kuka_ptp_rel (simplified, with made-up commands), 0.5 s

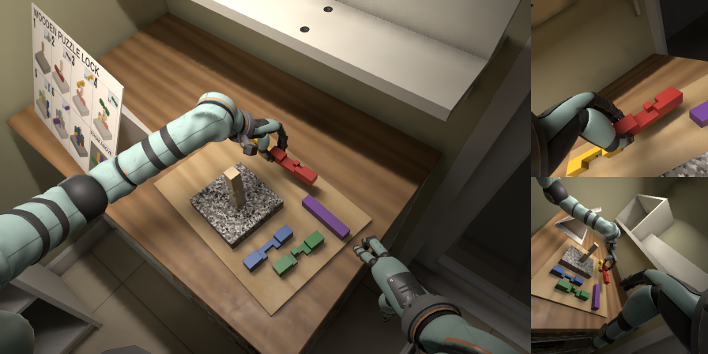R joints 45 56 -21 123 93 -72 21, 482 -121 952, 16 25 -95, 51 80 30, 81, tips 13 -10 103, 18 89 104, 3 90 105. L joints 47 35 -18 84 61 -79 54, 645 208 816, 1 -27 -96, -100 0 -1, 19, tips 12 -23 104, 17 -54 105, 4 -54 105. Torso joints 191. Base. Camera 270 -148 1507, 38 40 -84, 66 -75 -6

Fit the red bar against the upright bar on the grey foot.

R: PTP_REL {A1 -0.01, A2 0.01, A3 0.03, A4 -0.10, A5 0.08, A6 0.02, A7 -0.13}
L: PTP_REL {A1 -12.43, A2 -1.99, A3 6.00, A4 22.61, A5 -13.75, A6 -23.77, A7 40.33}
L: GRIP(4.0)
